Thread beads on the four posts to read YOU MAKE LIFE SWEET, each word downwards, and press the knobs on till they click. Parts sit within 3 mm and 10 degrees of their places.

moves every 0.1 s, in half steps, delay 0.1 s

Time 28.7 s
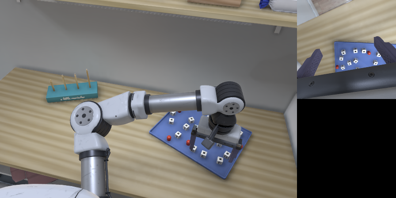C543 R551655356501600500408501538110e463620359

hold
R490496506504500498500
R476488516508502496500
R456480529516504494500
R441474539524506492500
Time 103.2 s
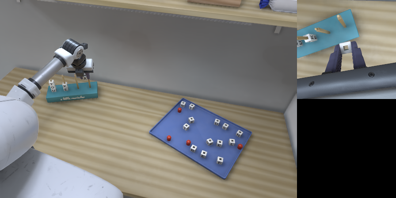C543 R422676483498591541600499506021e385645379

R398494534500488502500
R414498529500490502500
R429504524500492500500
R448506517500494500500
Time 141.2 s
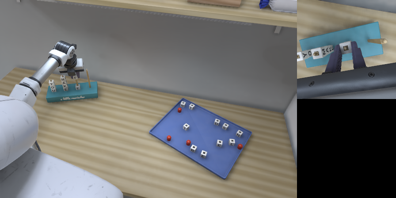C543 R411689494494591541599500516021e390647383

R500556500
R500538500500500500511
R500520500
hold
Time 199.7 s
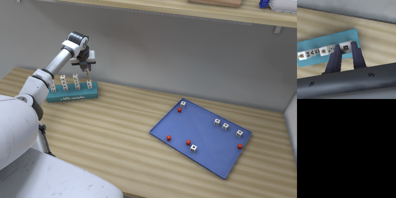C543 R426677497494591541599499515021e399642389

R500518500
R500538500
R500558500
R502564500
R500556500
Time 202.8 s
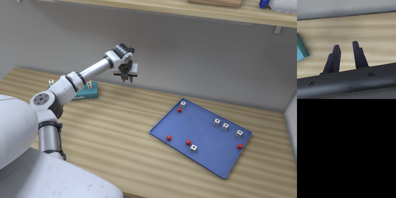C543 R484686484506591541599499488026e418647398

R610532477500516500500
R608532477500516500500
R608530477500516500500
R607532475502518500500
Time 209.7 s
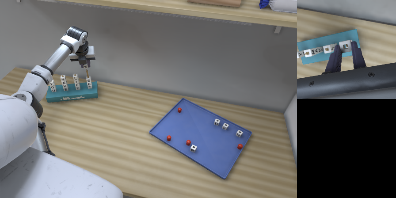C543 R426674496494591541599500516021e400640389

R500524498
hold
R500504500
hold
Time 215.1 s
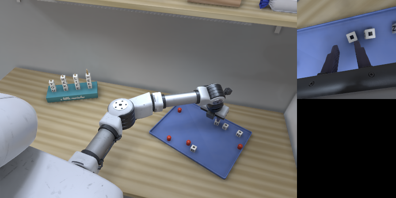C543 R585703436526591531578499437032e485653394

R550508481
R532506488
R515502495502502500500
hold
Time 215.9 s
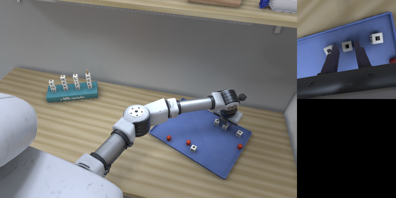C543 R595705433528591531575500434032e492654390

R500514502
R500522502
R500528500
R498528500
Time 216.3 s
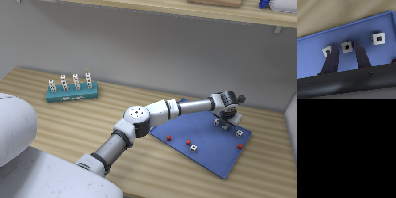C543 R595709433528591531575500434032e492656389

R498520500
R500510500
hold
R500502500
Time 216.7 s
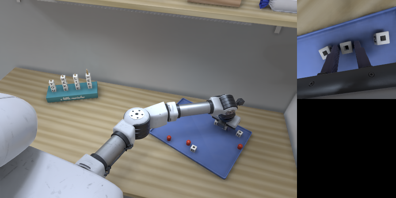C543 R595712433528591531575500434032e492657389

R500502500500500500468
hold
R500500500
hold
hold
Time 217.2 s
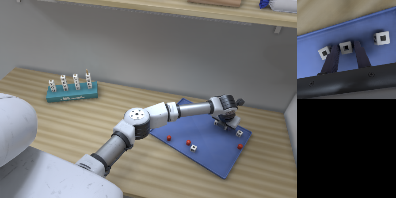C543 R595712433528591531575500434027e492657389

hold
hold
hold
R500476500
R500452500
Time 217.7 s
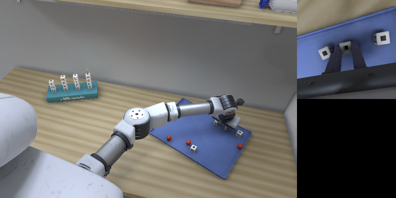C543 R595712433528591531575500434021e492657389

R496434503
R485434505
R456440516500496500500
R426452527498490500500
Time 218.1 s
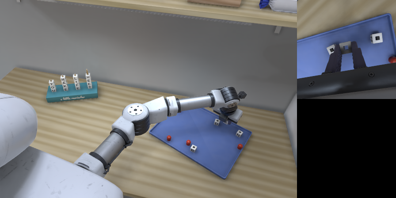C543 R593699434528591531575500434021e488650392

R403466539498486500500
R395476540500484500500
R391482541500484500500
R389484541500484500500e405496525
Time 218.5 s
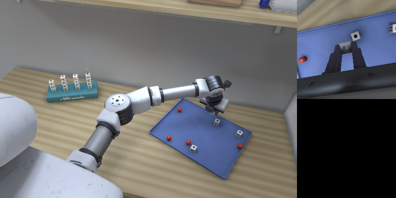C543 R573692441525591534581499442021e469647399

R389484541498482500500e410498518
R389486541498482500500e413500513
R391484541500482500500
R389484541500482502500
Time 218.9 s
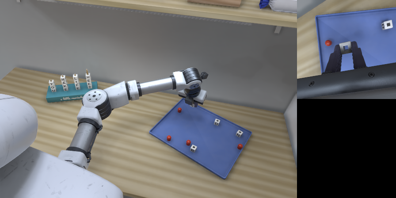C543 R550689450521591536588499452021e450646402

R389484541500484502500
R391484541498484500500
R389484541500482500500
R389484541500482500500
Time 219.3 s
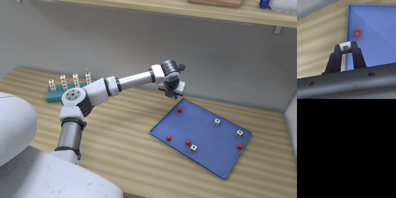C543 R527685459516591538593499463021e433645401

R389484541500484500500
R391484539500484500500
R391484539500482502500
R391484541500482502500
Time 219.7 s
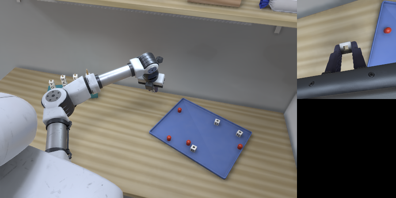C543 R504682467511591540597499475021e419643398

R390484543500482500500
R389484541500482500500
R389484541500484500500
R391484541500484500500
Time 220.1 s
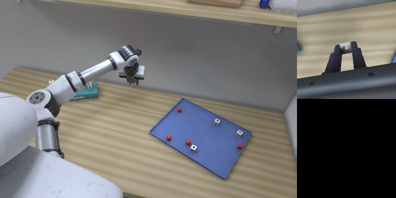C543 R481679476506591541599499488021e408642394

R391484541500482500500e467500483
R389484539500482500500e474500488
R389484539500482502500
R391484541500484502500
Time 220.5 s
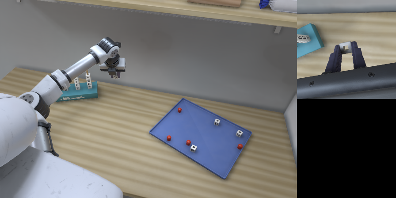C543 R458675485501591541600499500021e402642391

R393484541500484500500
R397484538500484500500
R410486532500486500500
R427488527500490502500
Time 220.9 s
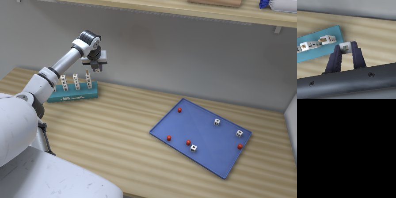C543 R436672493496591541599499511021e400640390

R448492519502494502500
R466496514
R481498507500498500500
hold
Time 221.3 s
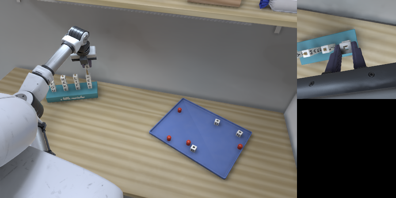C543 R426671497494591541599499515021e401639390

hold
hold
R500518500
R502534498
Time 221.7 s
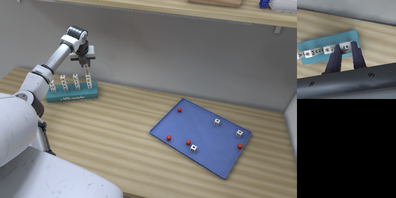C543 R426671497494591541599500516021e401639390

R500536498
R500522500
R500510500
hold
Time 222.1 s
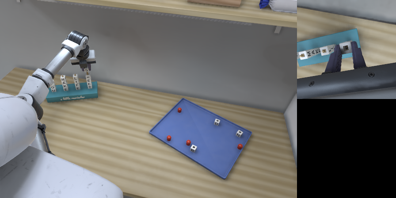C543 R426677497494591541599500516021e399642389

hold
hold
R500510500
R500520500
R500524500
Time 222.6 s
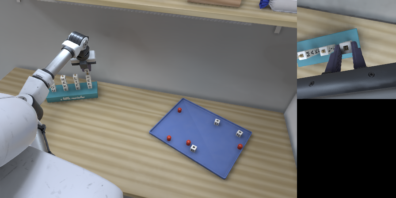C543 R426678497494591541599499516021e399643389

R500520500500500500511
R500512500
hold
hold
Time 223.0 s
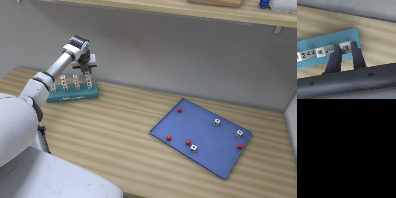C543 R426682497494591541599499516032e399644389

hold
hold
R500476500
R502454498
R511446492
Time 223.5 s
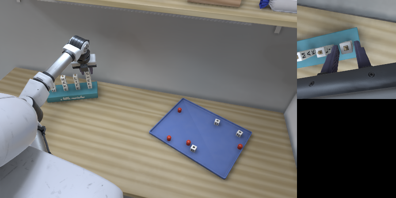C543 R426679497494591541599499516032e399642389

R524456484
R547478466
R568498448
R584518435
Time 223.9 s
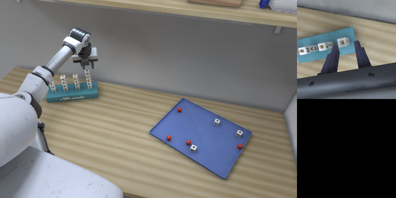C543 R435672490494591541599500516032e397639388

R588528432e487516494
R590534432e494520499
R590534432
R590532432500502500500
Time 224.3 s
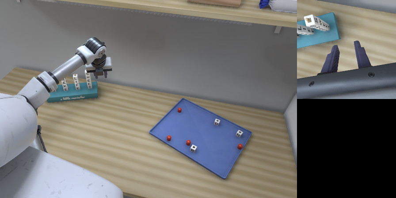C543 R451677477494591541599499516032e396642387

R590534432
R590534432
R590532432
R590532432
